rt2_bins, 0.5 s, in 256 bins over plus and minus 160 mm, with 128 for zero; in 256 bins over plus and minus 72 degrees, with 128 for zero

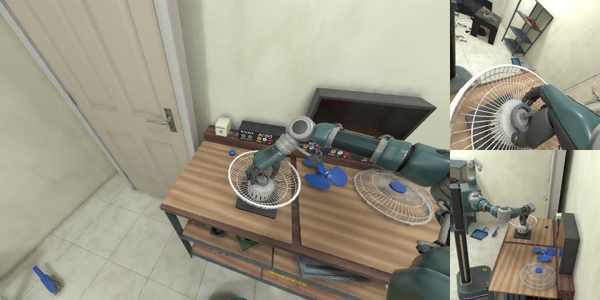R 461 -204 138, 1 0 -100, -7 100 0, 64, tips 15 7 125, 24 87 126, 6 87 125, -10 40 66, -21 39 60. Base. Camera 135 -17 595, 74 -10 -67, -14 -99 0

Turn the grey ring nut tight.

0 127 128 129 127 128 223 102 128 131 128 128 125 128 128 124 128 128 128 128 128 128 128 128 128 128
